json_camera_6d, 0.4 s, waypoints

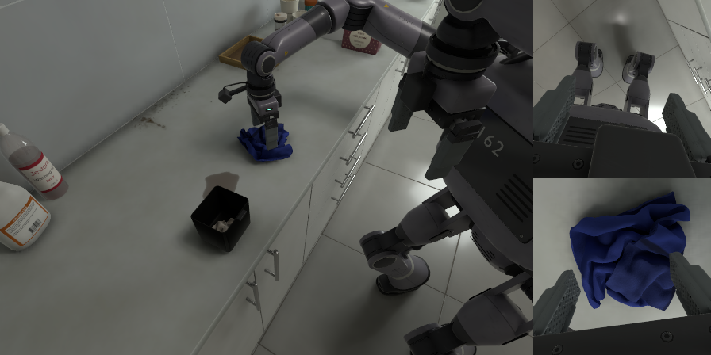R -6 -122 818, 5 65 76, -37 -70 62, 94. L 219 -47 443, 4 65 76, -23 -73 64, 94. Camera 599, -4 -65 -76
{"right": {"position": [-0.006, -0.122, 0.818], "rotation": [-0.929, 0.310, -0.200, -0.366, -0.696, 0.618], "gripper": 0.094}, "left": {"position": [0.219, -0.047, 0.443], "rotation": [-0.973, 0.197, -0.120, -0.227, -0.731, 0.644], "gripper": 0.094}}

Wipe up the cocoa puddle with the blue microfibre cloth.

{"right": {"position": [-0.002, -0.103, 0.843], "rotation": [-0.929, 0.311, -0.200, -0.366, -0.696, 0.618], "gripper": 0.094}, "left": {"position": [0.220, -0.047, 0.443], "rotation": [-0.973, 0.197, -0.120, -0.227, -0.731, 0.644], "gripper": 0.094}}
